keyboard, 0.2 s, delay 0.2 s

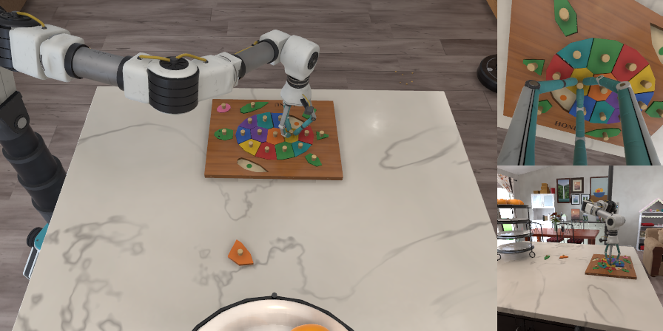R 126 981 862, -1 100 0, -99 -1 17, 13, tips 0 -13 199, 10 6 199, -11 7 199. Base. Camera 1013, 0 80 60, 100 0 0

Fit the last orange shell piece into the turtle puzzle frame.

> a1 r13 s2 z32 thumb 0 -10 1 index 10 6 0 middle -10 6 1
